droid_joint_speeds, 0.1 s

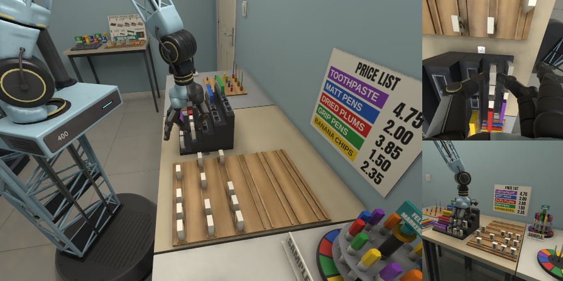R joints -54 24 -37 134 36 28 143, 498 176 109, 4 4 -100, -91 -41 -6, 9, tips 0 -17 175, 30 97 176, 0 15 178, -30 97 176. Torso joints 546. Base. Camera 748 -404 525, -23 76 -61, 96 27 -3

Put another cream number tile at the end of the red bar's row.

[0.05, 0.03, 0.05, 0.02, 0.06, -0.05, -0.06, 1.00, 0.000, 0.000, 0.000, 0.000, 0.000, 0.000, 0.000, 0.000, 0.000, 0.000, 0.000, 0.000, 0.000, 0.000, 0.000, 0.00]
